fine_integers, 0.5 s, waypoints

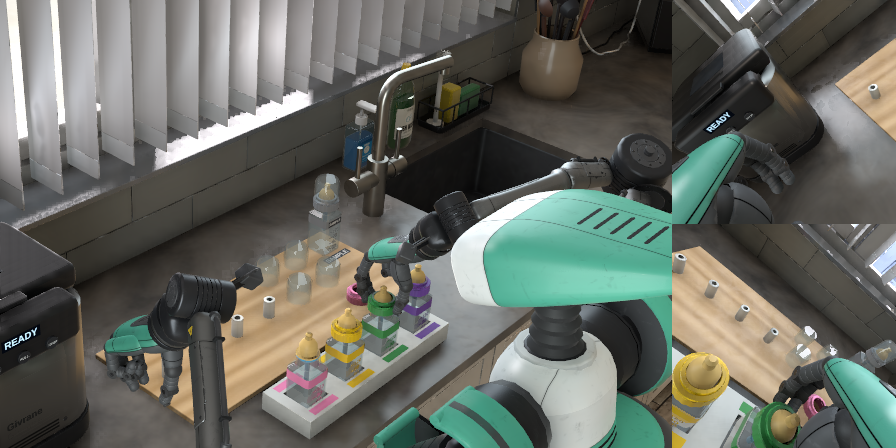R 421 -149 124, 1 1 -100, 100 2 1, 41, tips 15 18 124, 24 73 125, 6 74 125, -10 42 56, -22 42 51. L 427 335 223, -1 0 -100, -100 -1 1, 34, tips 15 -22 124, 23 -71 125, 6 -71 125, -10 -40 66, -22 -39 59. Base. Camera -411 1057 1131, 53 -68 -51, -76 -64 7
42122,-14919,12420,21994,22362,197,4065,1453,1779,12425,2419,7334,12506,603,7353,12496,-1032,4195,5582,-2179,4167,5102,42719,33539,22310,22321,-22029,-79,3392,1452,-2212,12433,2330,-7131,12528,607,-7076,12520,-985,-4032,6599,-2152,-3947,5916,0,0,0

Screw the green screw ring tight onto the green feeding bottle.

42133,-14813,12141,30534,7356,115,2603,1728,4369,11804,2248,6046,12242,536,6035,12133,-1056,4217,5568,-2132,4168,5085,42755,33583,22295,22316,-22026,-73,3390,1467,-2154,12436,2326,-7124,12529,603,-7120,12519,-987,-4036,6613,-2134,-3947,5919,-1,10,3
